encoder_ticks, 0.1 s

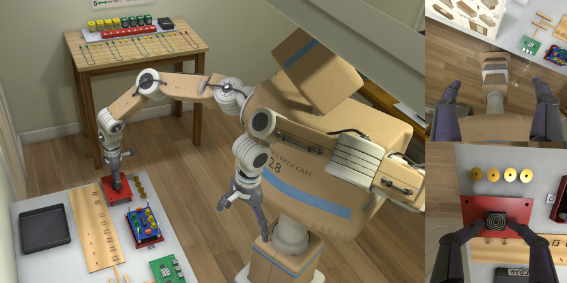R joints 57 78 -106 61 -43 15 14, 210 -671 886, 0 0 -100, 41 91 -1, 43, tips 0 -29 146, 0 30 147. L joints 129 -12 -95 91 -75 37 -74, 284 -21 1233, 0 0 -100, 0 -100 0, 126, tips 0 75 146, 0 -74 147. Torso joints 663. Base. Camera 925 390 2095, -60 -50 -62, -66 75 5
2696,2940,847,2740,1554,2218,2210,43,0,-29,146,0,30,147,3513,1915,964,3084,1198,2474,1208,126,0,75,146,0,-74,147,663,0,0,2048

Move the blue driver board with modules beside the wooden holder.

2737,2982,869,2826,1502,2167,2221,44,0,-30,146,0,30,147,3513,1916,965,3085,1198,2473,1208,126,0,75,146,0,-74,147,663,0,0,2048
